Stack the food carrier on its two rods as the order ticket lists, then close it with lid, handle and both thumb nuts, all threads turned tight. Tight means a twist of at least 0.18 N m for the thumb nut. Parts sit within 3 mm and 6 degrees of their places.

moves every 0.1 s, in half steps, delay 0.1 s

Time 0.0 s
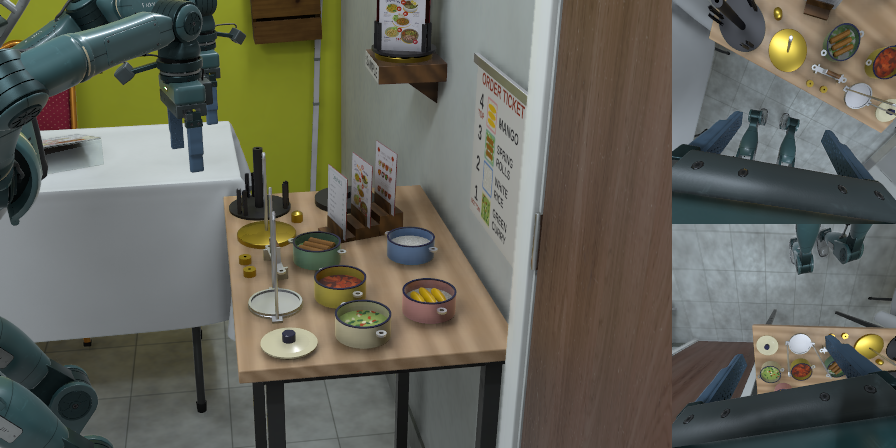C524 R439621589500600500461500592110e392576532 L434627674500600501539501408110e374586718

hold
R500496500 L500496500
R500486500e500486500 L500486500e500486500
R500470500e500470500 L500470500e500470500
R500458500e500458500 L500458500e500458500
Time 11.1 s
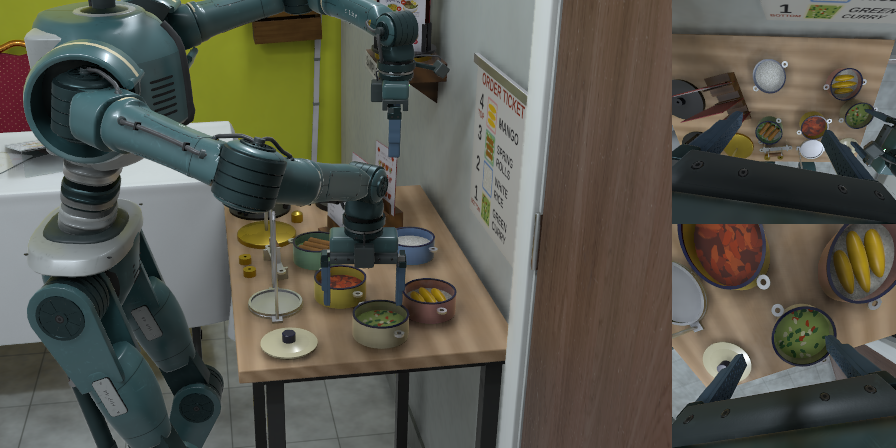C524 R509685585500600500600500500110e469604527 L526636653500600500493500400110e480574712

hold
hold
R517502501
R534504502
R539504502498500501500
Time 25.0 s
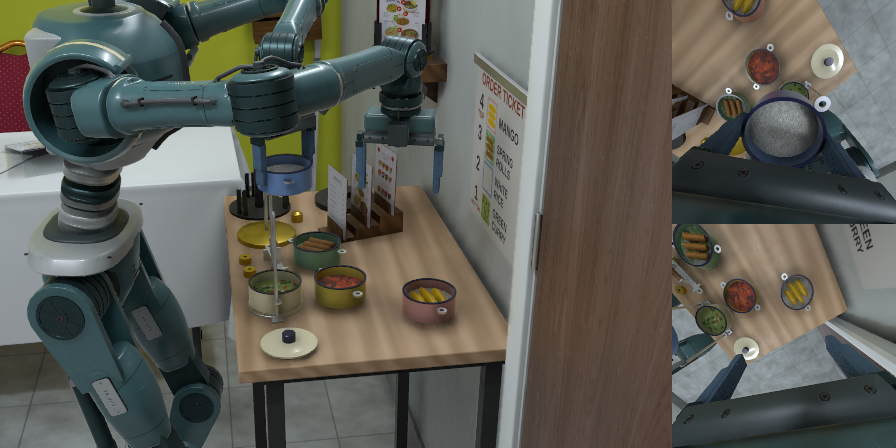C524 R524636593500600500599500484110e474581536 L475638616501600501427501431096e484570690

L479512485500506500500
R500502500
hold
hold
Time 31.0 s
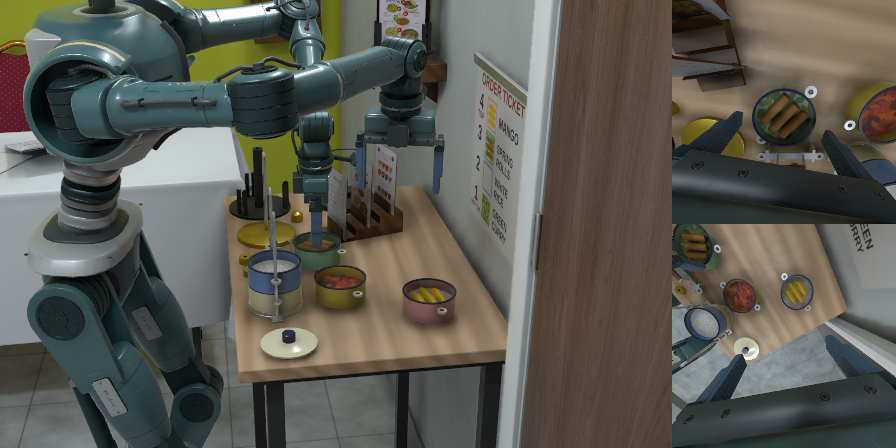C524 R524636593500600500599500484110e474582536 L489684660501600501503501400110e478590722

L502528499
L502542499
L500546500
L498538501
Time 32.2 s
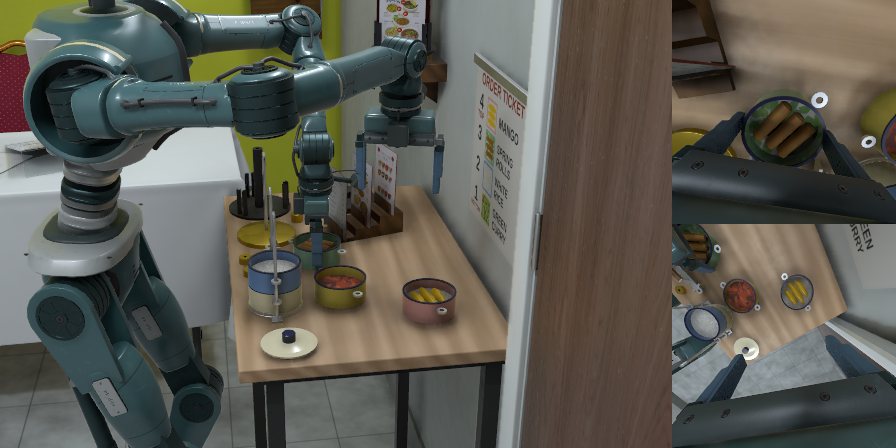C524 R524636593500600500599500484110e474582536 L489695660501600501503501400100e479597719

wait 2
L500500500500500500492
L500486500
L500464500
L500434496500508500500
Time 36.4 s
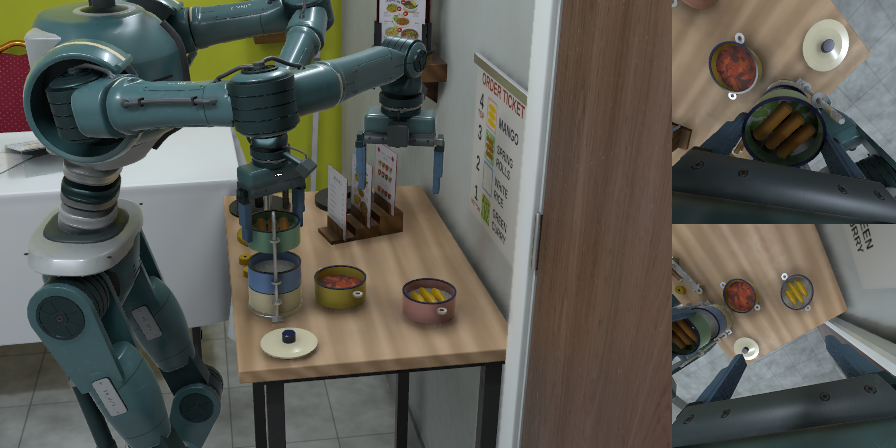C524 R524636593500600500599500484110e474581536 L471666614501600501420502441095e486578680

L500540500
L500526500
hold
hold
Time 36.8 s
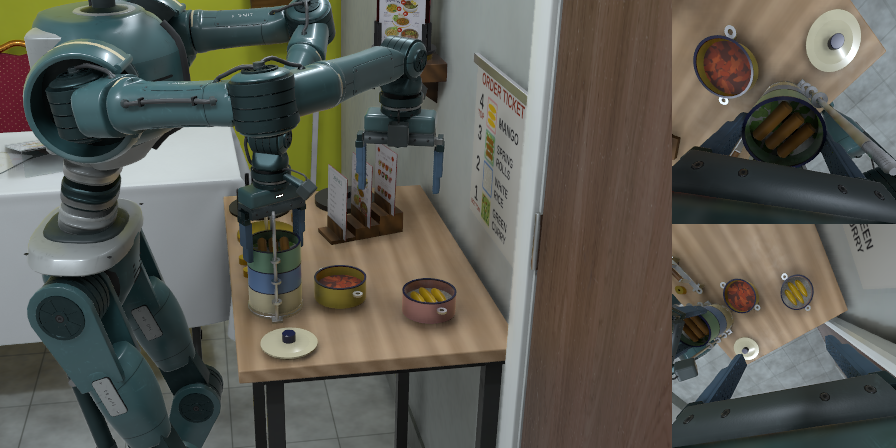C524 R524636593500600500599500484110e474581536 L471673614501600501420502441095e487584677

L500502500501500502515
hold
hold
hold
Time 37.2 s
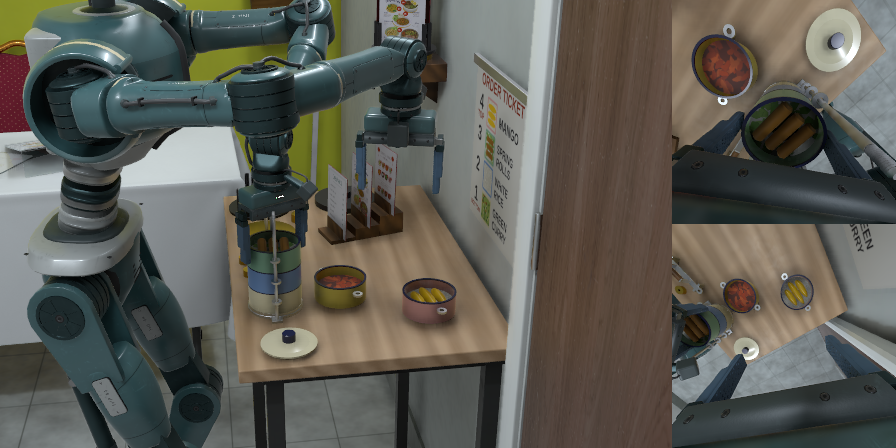C524 R524637593500600500599500484110e474581536 L471674614500600501420501441110e487585677

hold
hold
R506512506 L500476500
R514530510 L499450503500498500500
R522560519500498500500 L501422506499488498500
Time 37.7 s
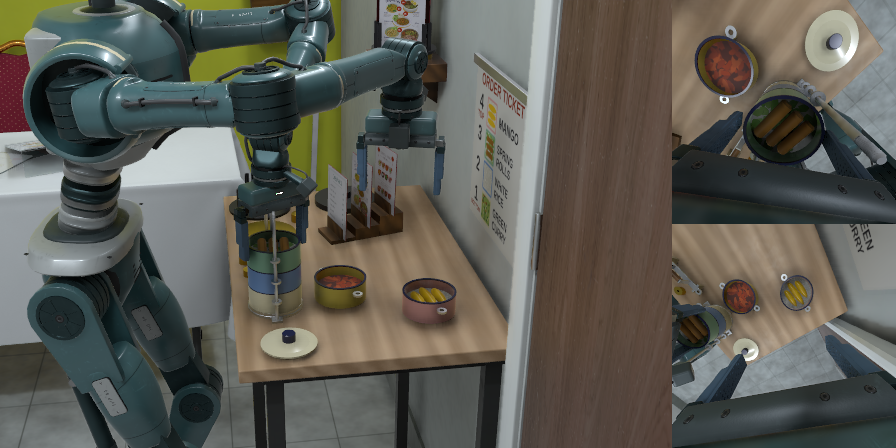C524 R525638593500600500599500484110e474582536 L471670614500600502420501441110e487584678

R530584526 L506404513500478500500
R532598529 L511402533500470500500
R534600528 L521416556500466500500
R533602526500498500500 L529438576500464500500e479456591
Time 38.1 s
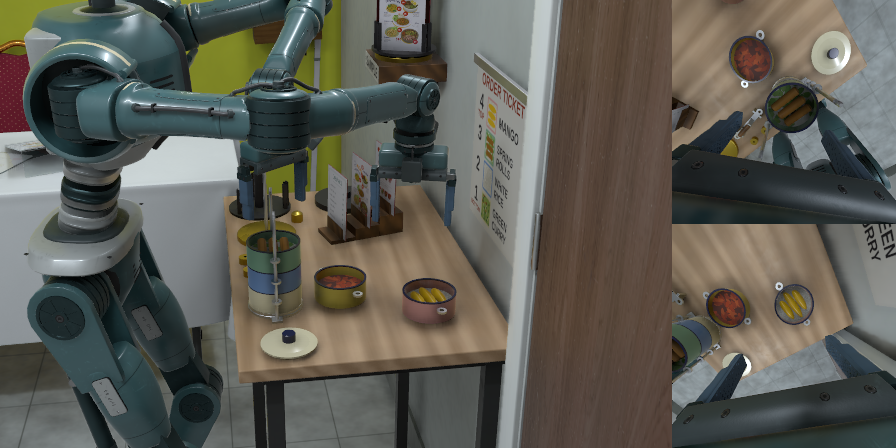C524 R531656599500600500599500485110e478590544 L473651619501600501431501428110e485573686

R533600526 L533460590500466500500e475470599
R533598526 L537480600500464500500e470486606
R531590523499500498500 L538492601501464502500e466498604
R521570515 L539496603501466502500e460504598
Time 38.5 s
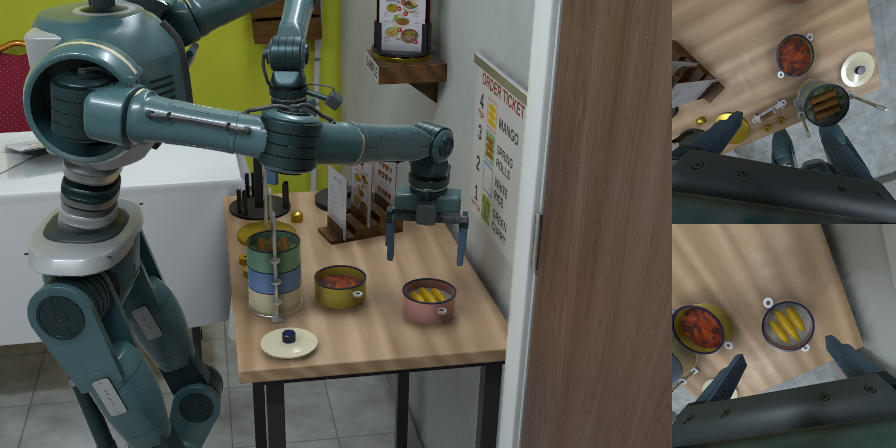C524 R537677604499600499599501486110e481602556 L479644638501600500452501412110e480566707

R511546507 L539494603502466499500
R503522501 L539490603502464499500
L538486601500464500500
L538480601500466500500
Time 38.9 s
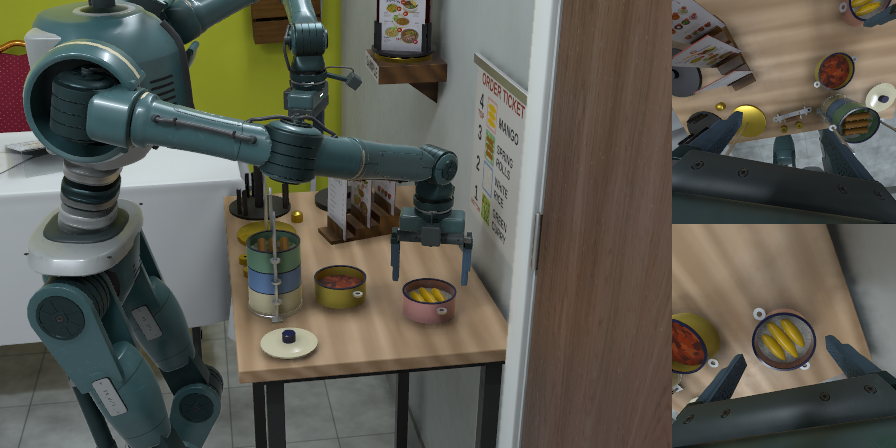C524 R539686606500600499599500486110e481609564 L487642660500600500476500403110e470568728

L537478600502466499500e438506567
L536476595502466499500e442506555
L535478589500468500500e449508544
L525490567501476502500e465510531
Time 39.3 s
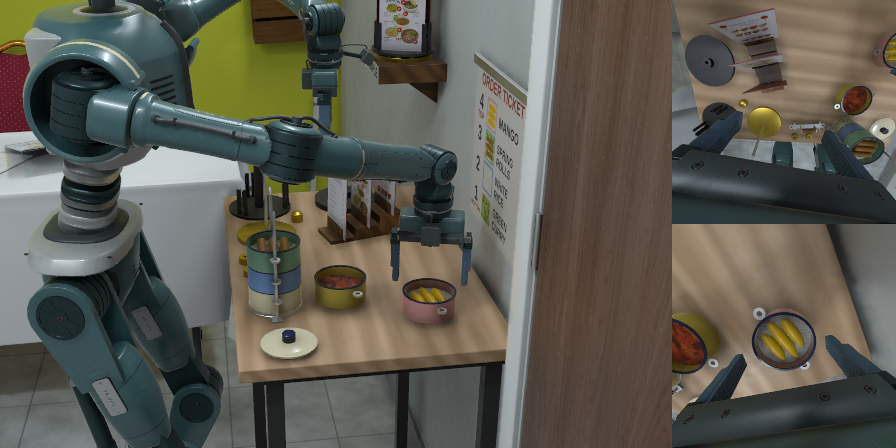C524 R539685605500600499599500486110e481609564 L495637681500600500501500400110e457570743

L517498542503486501500
L507502519502494499500
hold
L500500500
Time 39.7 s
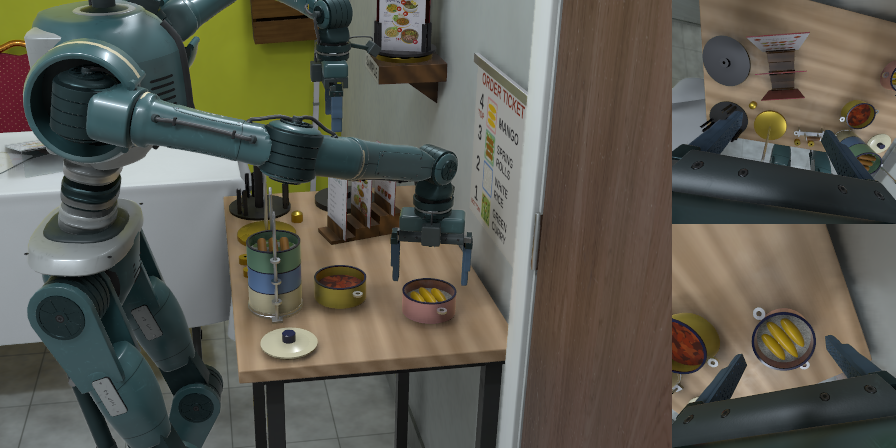C524 R539685605500600499599500486110e481608564 L498636689500600500511500401110e451572747

hold
R501502502500498500500
R501514502
R498528501
R500540500
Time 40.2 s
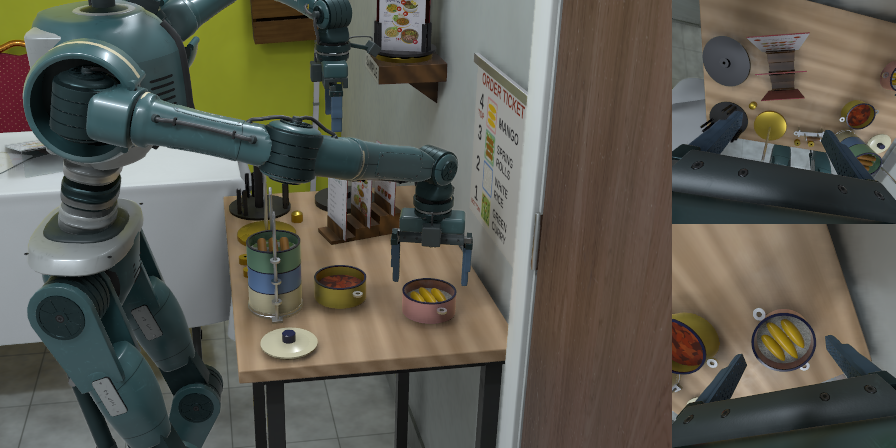C524 R539686606500600499599500487110e481609564 L498636689500600500511500401110e451572747

R500544500
R500538500
R500526500
R501512502
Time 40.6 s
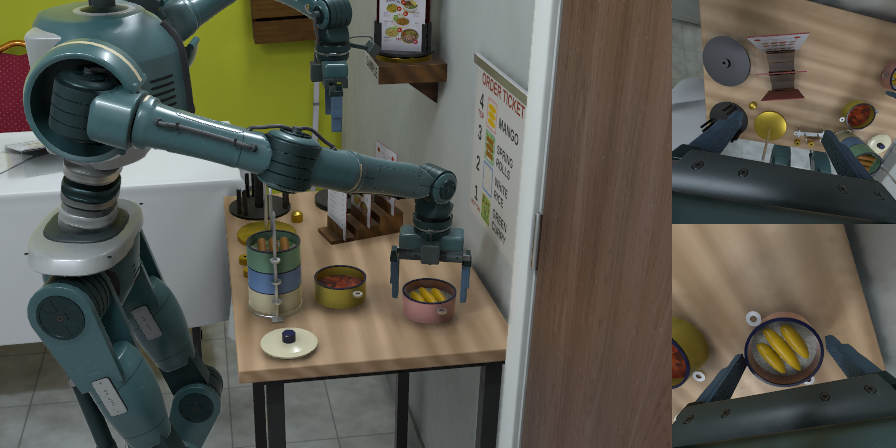C524 R539695606500600499599500487110e480614568 L498636689500600500511500401110e451572747

R500504500
hold
hold
R500500500500500500480
hold
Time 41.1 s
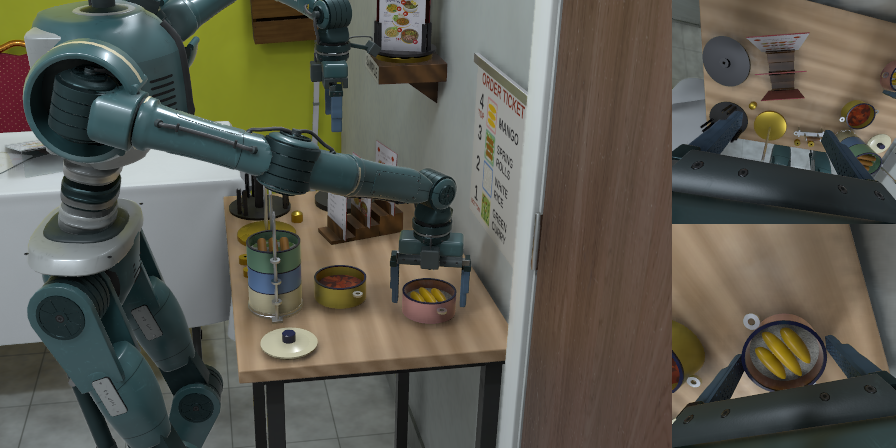C524 R539696606500600499599500487110e480615569 L498636689500600500511500401110e451572747

hold
hold
hold
hold
R500488500500500500492
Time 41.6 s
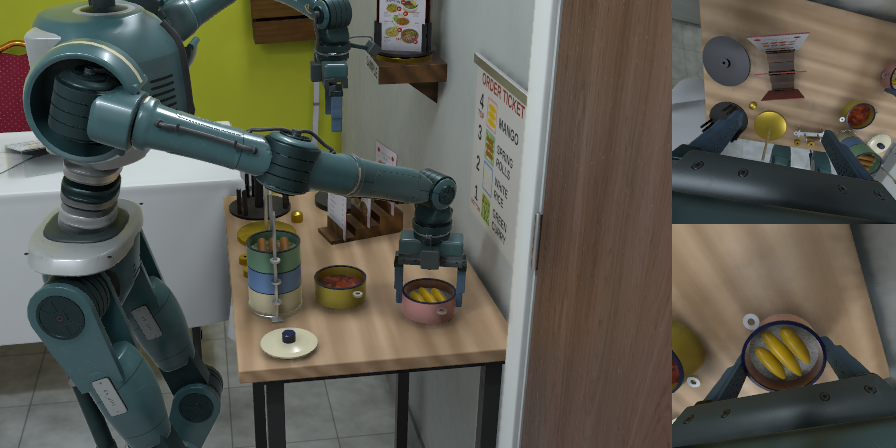C524 R539696606500600499599500487095e480615569 L498636689500600500511500401110e451572747

R500468500
R488442500500502500500
R470420505500504500500
R449414506500506500500
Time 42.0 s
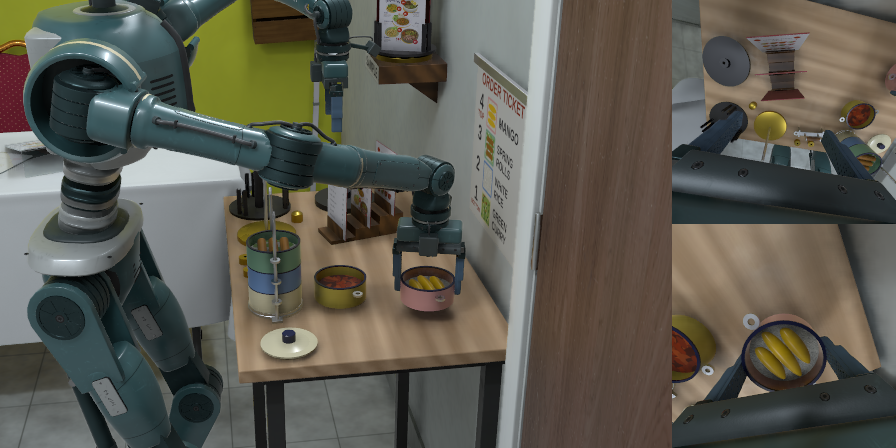C524 R538688606500600499599500486095e480611565 L498636689500600500511500401110e451572747

R432422508500506500500
R420430508501506502500
R416436510499506503500
R415438511499506503500
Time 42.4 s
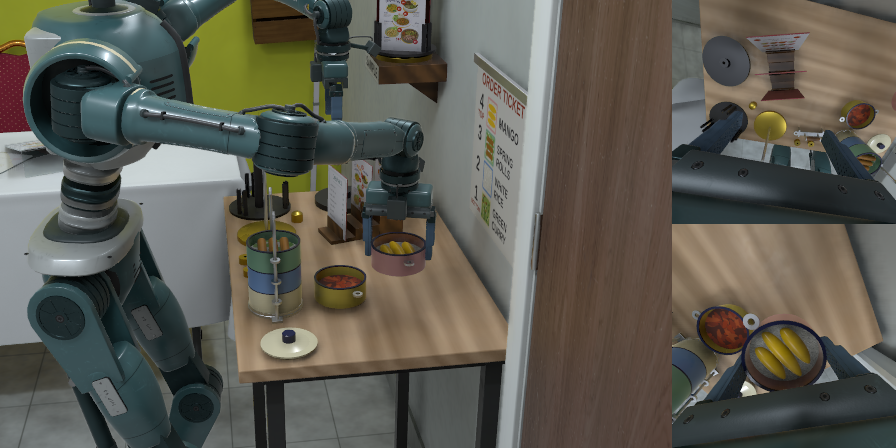C524 R523672608501600500598499481095e480600550 L498636689500600500511500401110e451572747

R412438510501506502500
R412438510501506502500
R414438509498506501500 L500500500
R414438509498506501500
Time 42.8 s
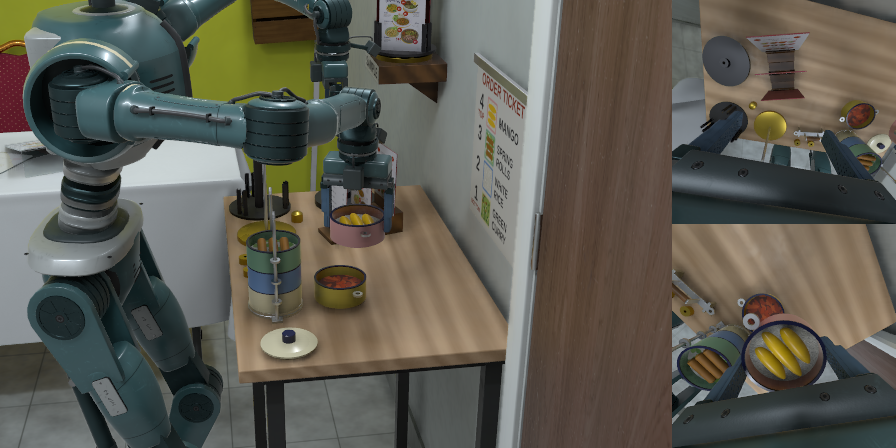C524 R505659610501600500597499477095e477593541 L498636689500600500511500401110e451572747

R414438509501506502500
R414440509501506502500e490460485
R411440509501506502500
R414446509498506501500
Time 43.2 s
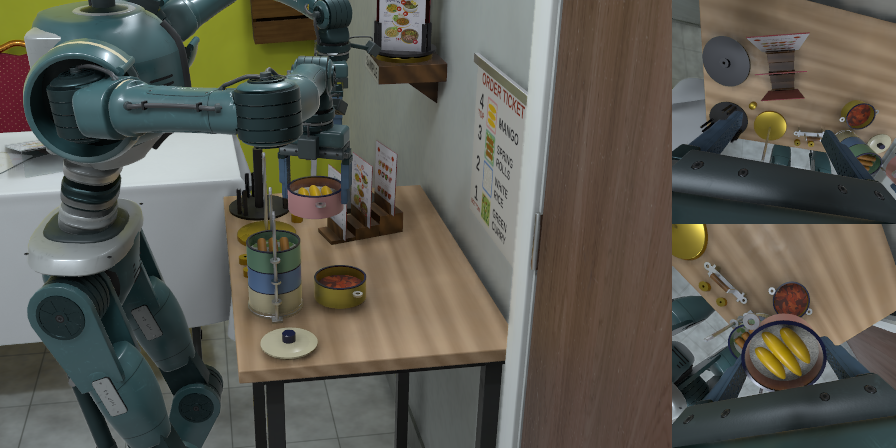C524 R487646611501600500596499473095e475585537 L498636689500600500511500401110e451572747

R418458509498506501500
R434478508
R458502505501504502500
R481512503
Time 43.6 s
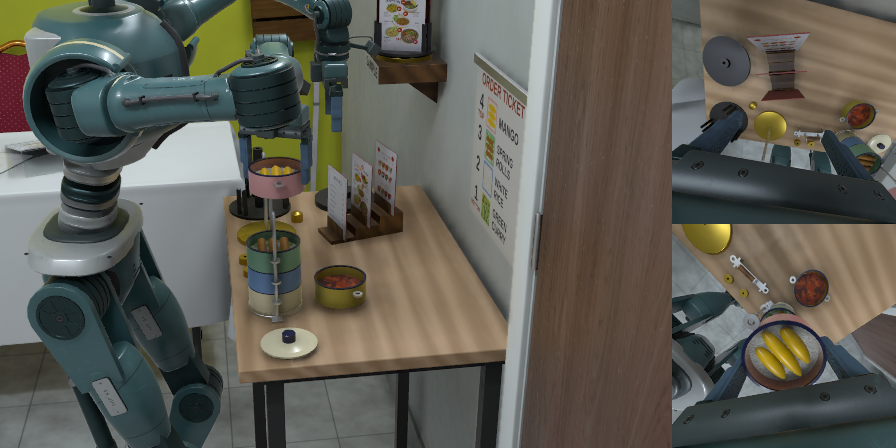C524 R472639613501600500595499469095e475579538 L498636689500600500511500401110e451572747

hold
hold
hold
R500520500
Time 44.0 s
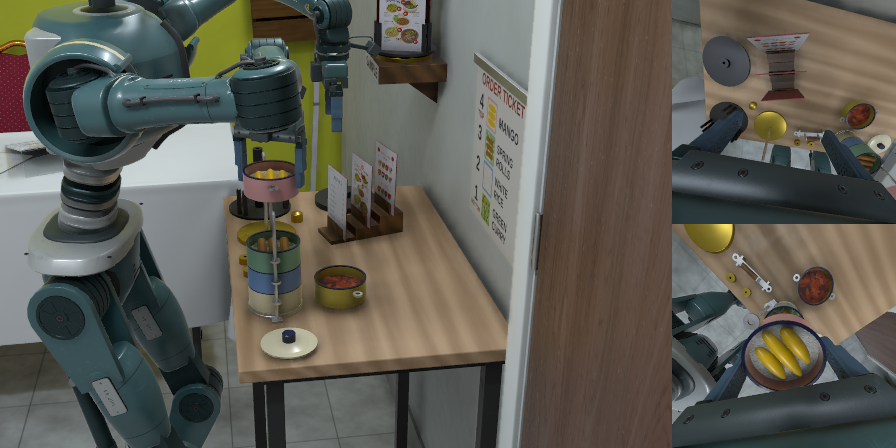C524 R470641613500600500595500468095e475580538 L498636689500600500511500401110e451572747

R500542500
R498548501
R500540500
R500530500
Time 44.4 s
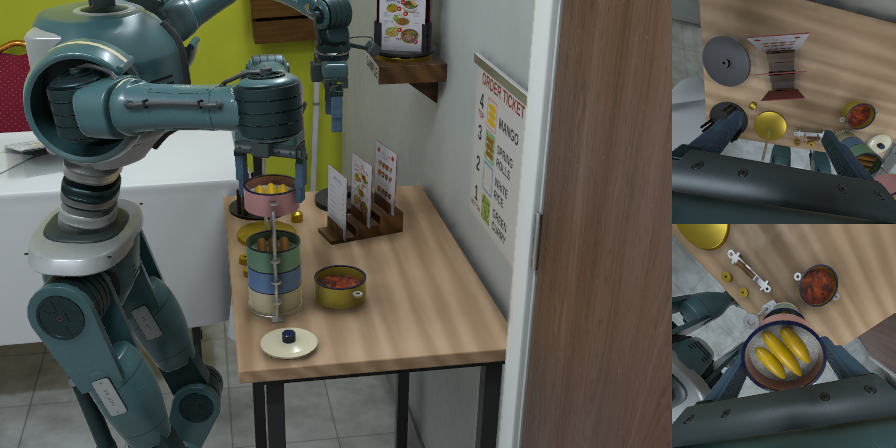C524 R470649613500600500595500468095e476584538 L498636689500600500511500401110e451572747

R500520500
hold
hold
hold
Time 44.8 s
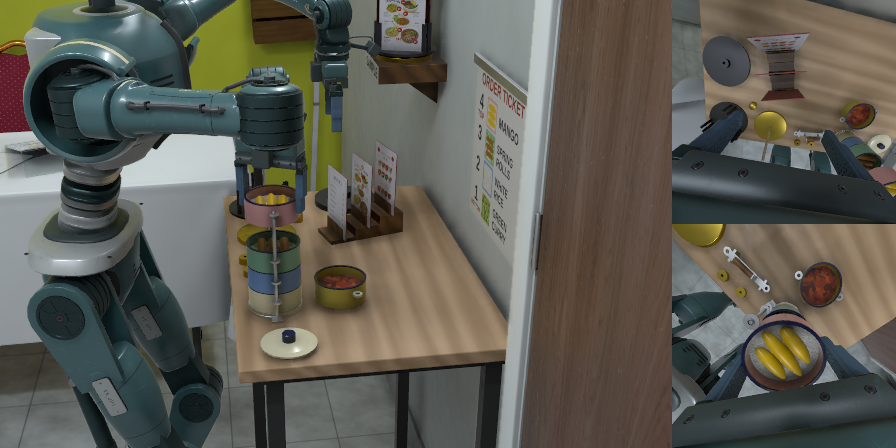C524 R470652613500600500595500468095e476587539 L498636689500600500511500401110e451572747

hold
R500516500
R500534500
R500548500
R500548500
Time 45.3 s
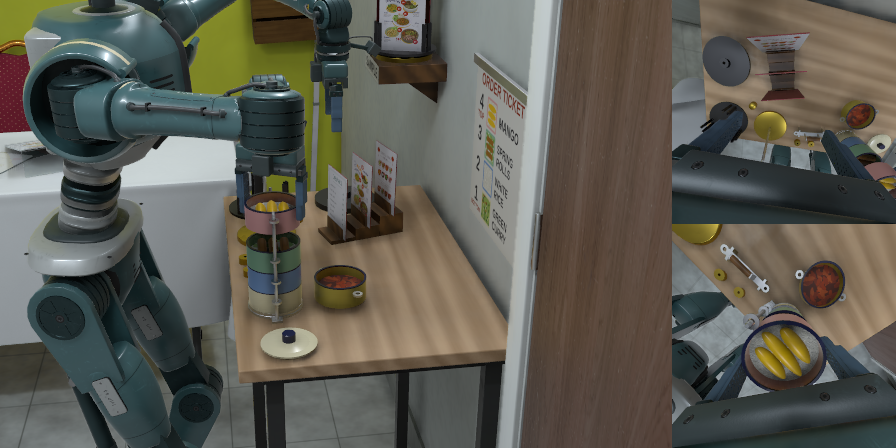C524 R470657613500600500595500468095e476589539 L498636689500600500511500401110e451572747

R500538500e503514505
R500526500
hold
hold
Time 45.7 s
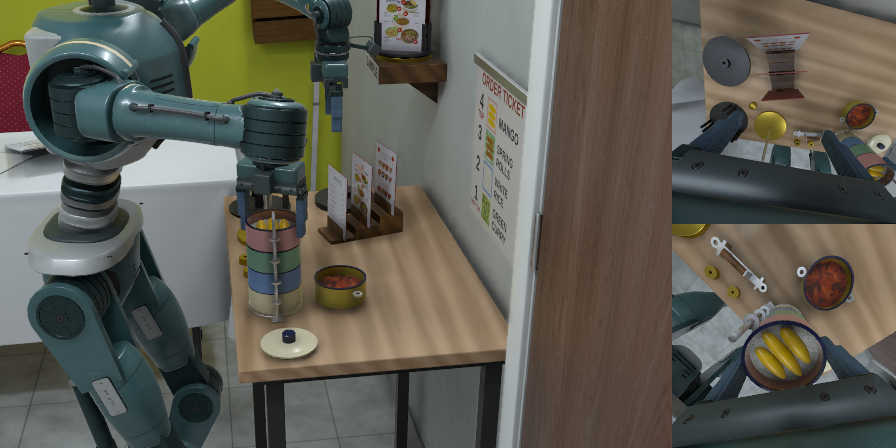C524 R470664613500600500595500469095e477593540 L498636689500600500511500401110e451572747

hold
R500502500500500500515
hold
hold
hold
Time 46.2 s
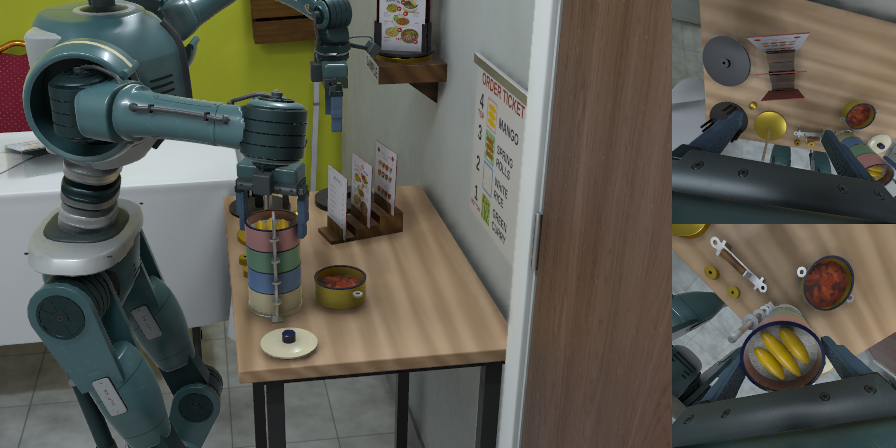C524 R470665613500600500595500469104e477593540 L498636689500600500511500401110e451572747

hold
hold
R500490500
R500474500
R500464500
